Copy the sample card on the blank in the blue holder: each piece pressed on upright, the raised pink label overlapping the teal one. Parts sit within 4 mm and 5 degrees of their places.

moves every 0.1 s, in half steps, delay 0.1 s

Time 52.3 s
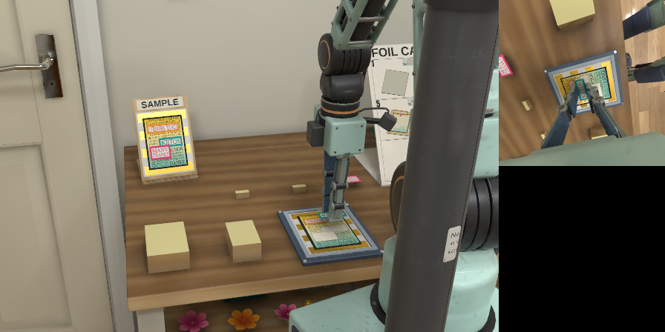C525 R537628470500600501520501402021e552493413

R500508498
hold
hold
hold
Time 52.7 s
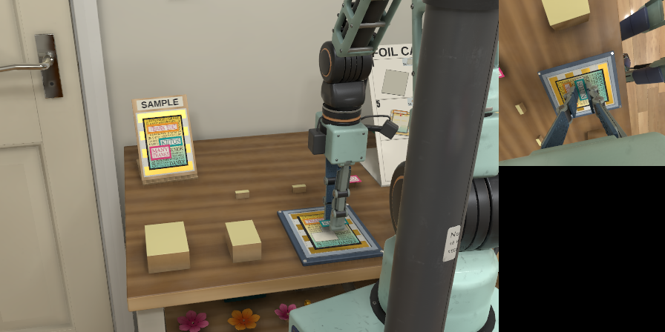C525 R537630470500600500520500402021e552493414

R500504500
R502510500
R502510500
R500508500
hold
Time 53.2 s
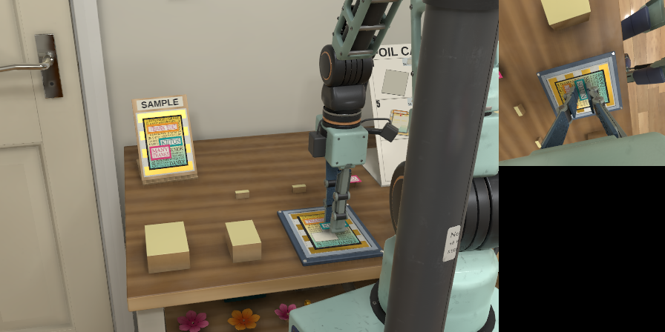C525 R537632470500600500520500402021e552494416

R500500500500500500510
hold
R500500502500500500506
R500496502
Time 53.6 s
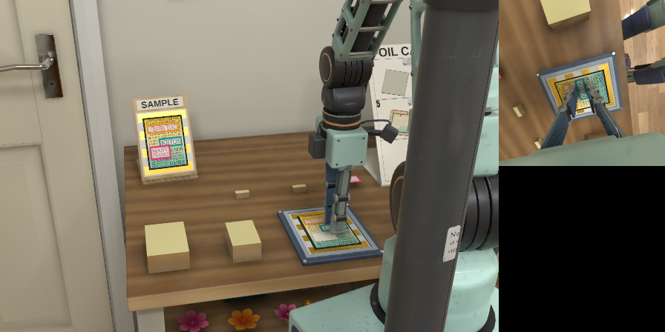C525 R537632470500600500520500402030e552494416

R500492500
R500492498
R500494500
hold
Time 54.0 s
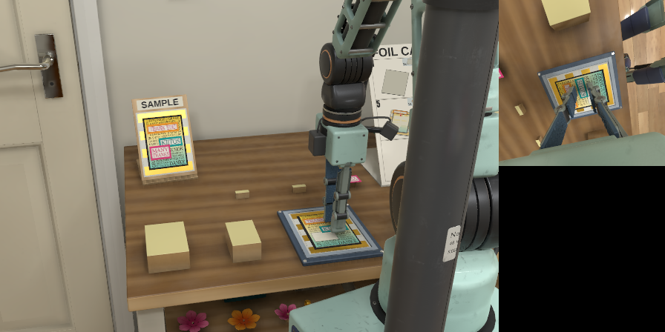C525 R537630470500600500520500402027e552494415

hold
hold
R498502500500500500481
hold
R500500500
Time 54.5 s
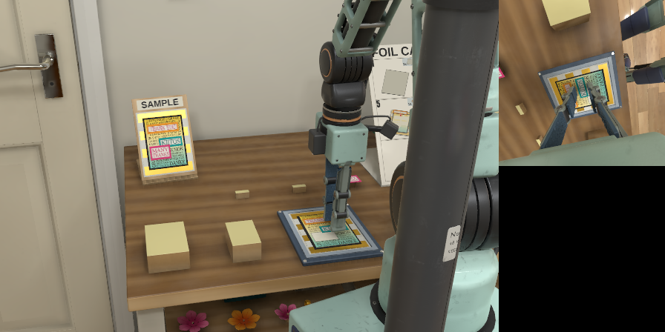C525 R537630470500600500520500402022e552494415

hold
hold
hold
R500504500
R500512500
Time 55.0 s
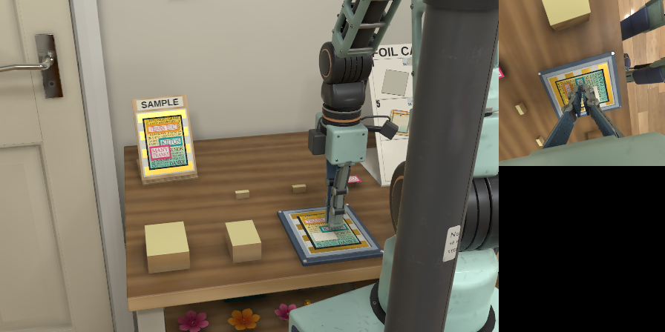C525 R537630470500600500520500402006e552494415

R500516500
R500512500
R500508498
hold
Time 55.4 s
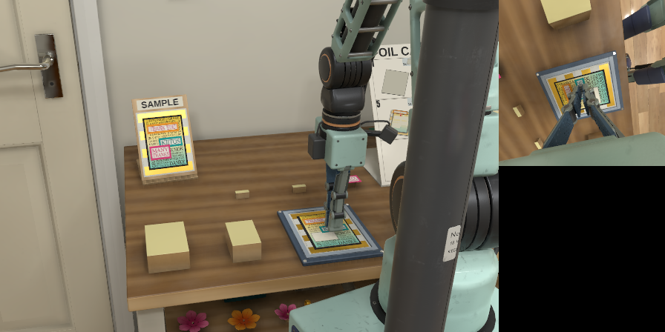C525 R537632470500600500520500402006e551494417

hold
R500496500
R501480502498500500538
R506458518
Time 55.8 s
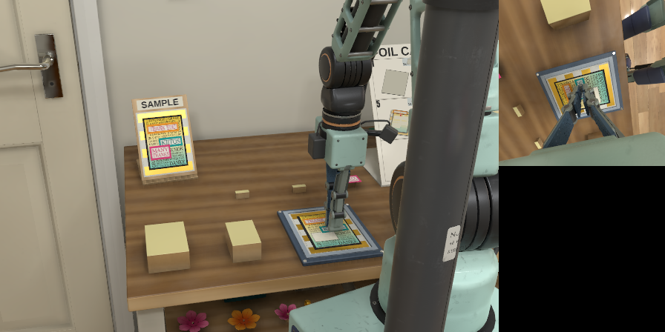C525 R537631470500600500520500402006e552494415

R512448538
R519464566
R527486586
R529500593
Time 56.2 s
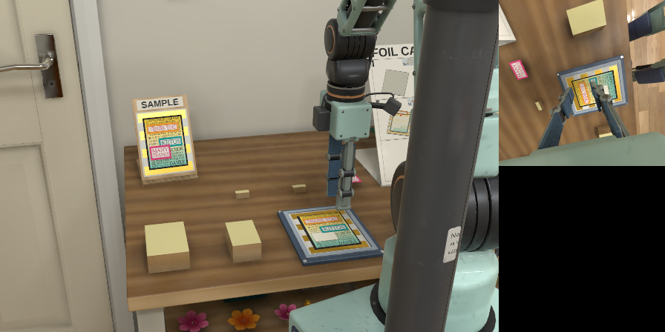C525 R541623483500600499520499402044e553495419

R531500596
R531500596
R529500593
R527502586
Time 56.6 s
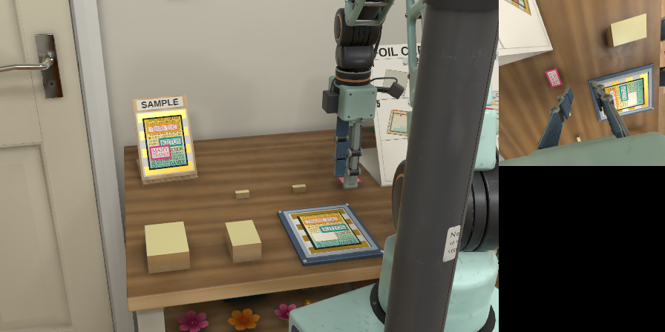C525 R547623504500600499520499402044e554501434

R523502575
R516510553
R510516529
R504514511
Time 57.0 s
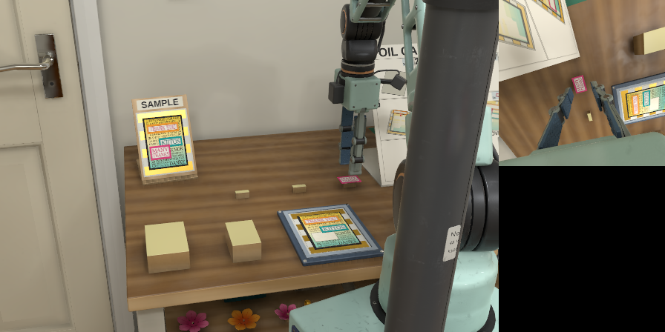C525 R551625517500600499520499402044e556507444

R500508500
hold
hold
hold
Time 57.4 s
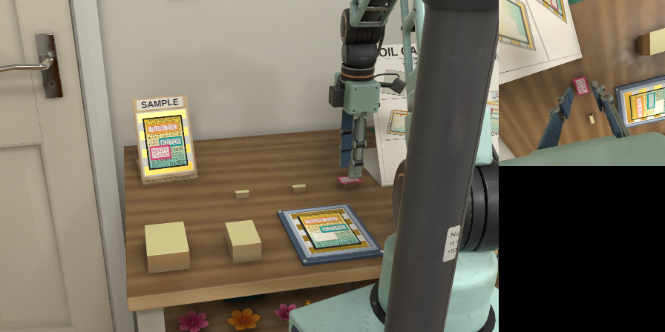C525 R551626517500600500520500402044e556507444

hold
R500514500
R500526500
R500528500e491508510
R500520500
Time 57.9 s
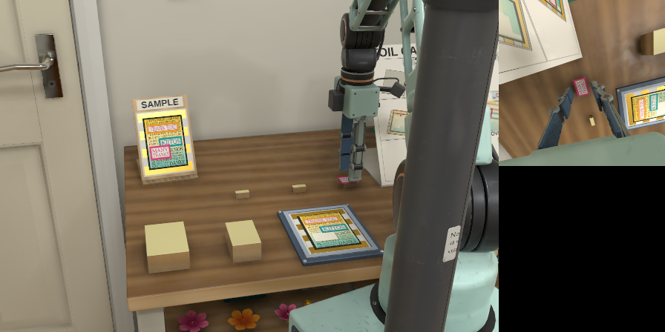C525 R551630517500600499520500402044e555509446

R498512500
hold
R500500500
R500500502500500500483
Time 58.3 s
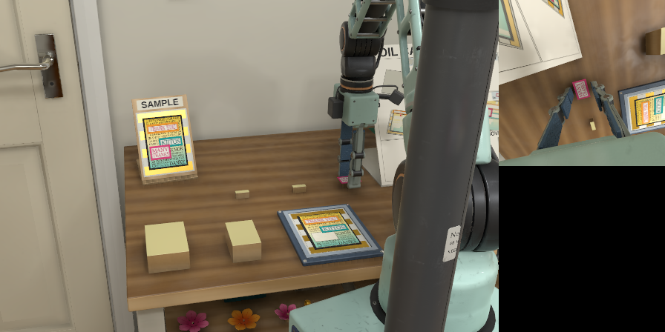C525 R551632516500600500520500402044e555509446

hold
R500500500
hold
hold
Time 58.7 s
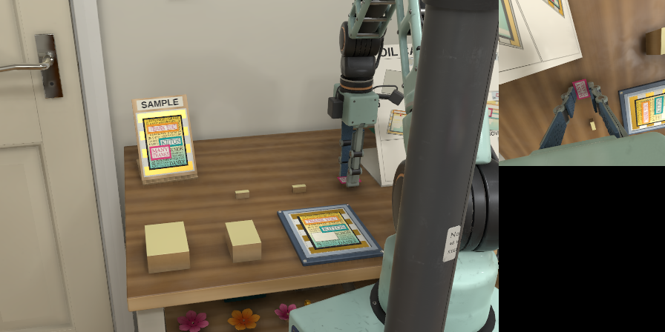C525 R551632517500600500520500402030e555509447

hold
R500496500
R500492500
R500484500
R497478493
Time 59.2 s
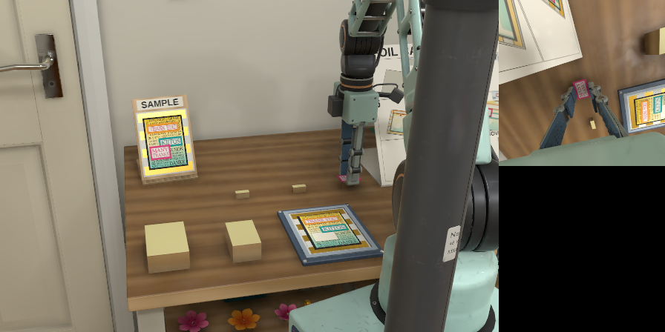C525 R551630517500600500520500402030e555509446

R489478469
R477484439
R468492416
R465498403
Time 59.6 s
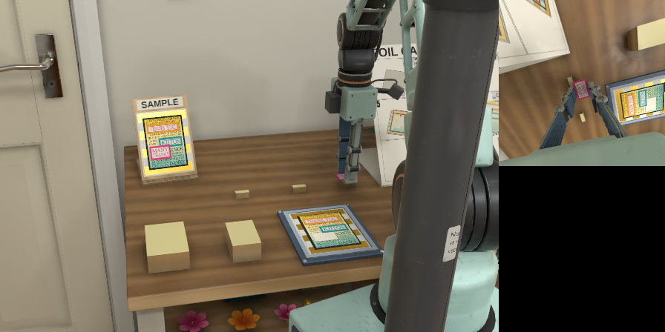C525 R547627505500600500520500402030e553502436

R464500401500500500500
R462500401
R462500401
R464500401
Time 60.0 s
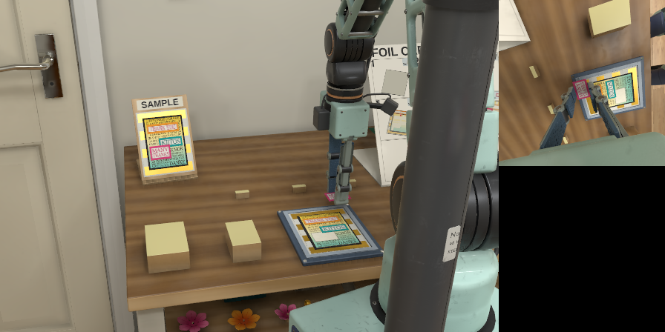C525 R539627483500600501520501402030e551495420

R465500405
R469502415
R480510444
R490518473
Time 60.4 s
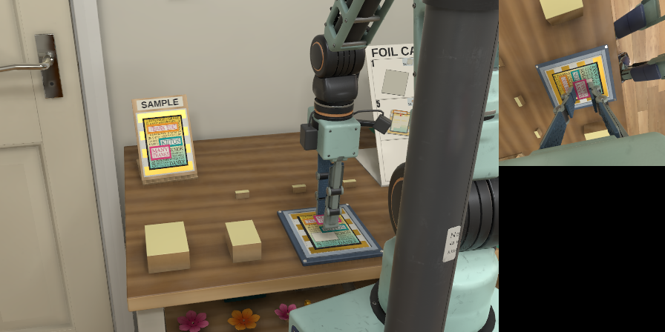C525 R532627465500600501520501402030e551492409

R494516490
R499508498
R500504500
hold
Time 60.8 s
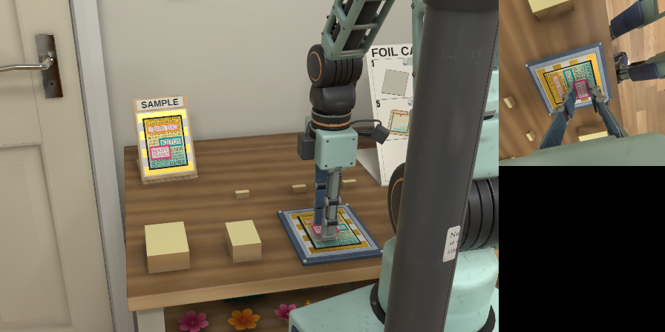C525 R532630464500600500520500402030e551493410

hold
hold
R500504500
R498508500
R498510500
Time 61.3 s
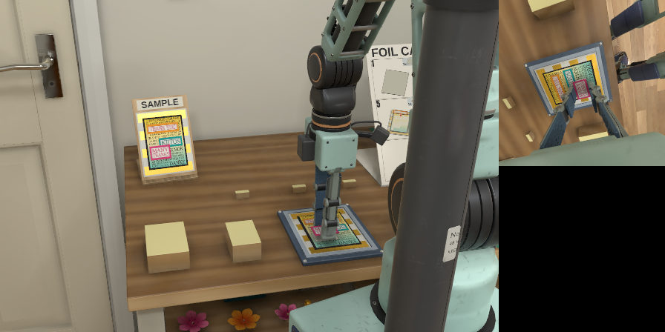C525 R532631464500600500520500402030e550493411

R498508500
R500504500
R500502500500500500503
hold
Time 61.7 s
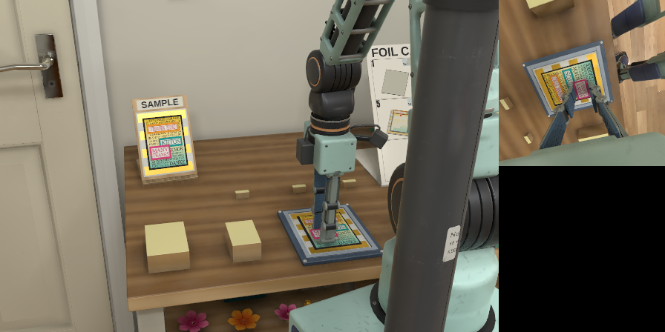C525 R531632464500600500520500402032e550493412

R500500500500500500504
R500494500
R500490500
R502492500
